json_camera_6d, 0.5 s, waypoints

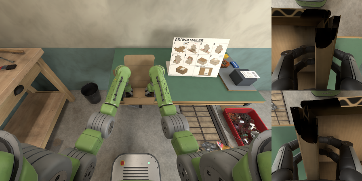R 128 38 838, 2 57 82, -100 1 1, 5, tips 18 -11 129, 18 10 129, -18 11 129, -18 -10 129. L -81 41 835, -2 58 82, -100 -1 -2, 5, tips 18 11 129, 18 -9 129, -18 -9 129, -18 12 129. Base. Head 0 54. Camera 702, 0 -58 -81
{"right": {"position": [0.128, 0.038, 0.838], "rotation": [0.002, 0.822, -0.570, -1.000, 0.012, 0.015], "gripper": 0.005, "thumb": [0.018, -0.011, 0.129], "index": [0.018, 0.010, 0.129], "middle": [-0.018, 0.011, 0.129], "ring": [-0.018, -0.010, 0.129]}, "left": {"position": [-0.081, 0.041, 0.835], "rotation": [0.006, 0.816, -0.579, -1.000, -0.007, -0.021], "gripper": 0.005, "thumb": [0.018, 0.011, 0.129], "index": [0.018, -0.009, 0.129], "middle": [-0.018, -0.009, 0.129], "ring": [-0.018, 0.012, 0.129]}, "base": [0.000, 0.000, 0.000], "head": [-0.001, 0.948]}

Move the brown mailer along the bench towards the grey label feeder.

{"right": {"position": [0.128, 0.033, 0.830], "rotation": [0.002, 0.812, -0.584, -1.000, 0.014, 0.016], "gripper": 0.000, "thumb": [0.018, -0.005, 0.126], "index": [0.018, -0.002, 0.124], "middle": [-0.018, 0.000, 0.123], "ring": [-0.018, 0.001, 0.123]}, "left": {"position": [-0.081, 0.036, 0.830], "rotation": [0.006, 0.810, -0.587, -1.000, -0.007, -0.021], "gripper": 0.000, "thumb": [0.018, 0.006, 0.125], "index": [0.018, 0.003, 0.121], "middle": [-0.018, 0.002, 0.123], "ring": [-0.018, 0.000, 0.125]}, "base": [0.000, 0.000, 0.000], "head": [-0.002, 0.948]}
